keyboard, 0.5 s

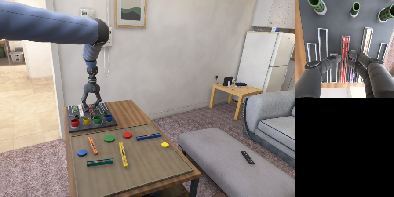R -376 564 1277, -8 100 -3, -91 -9 -41, 19, tips 0 -22 177, 15 21 178, -15 20 179. Base. Camera 616, 2 35 94, 100 -5 0

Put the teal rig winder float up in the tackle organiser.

> d1 r9 s2 q1 z8 thumb 0 -4 0 index 0 3 0 middle 0 5 0
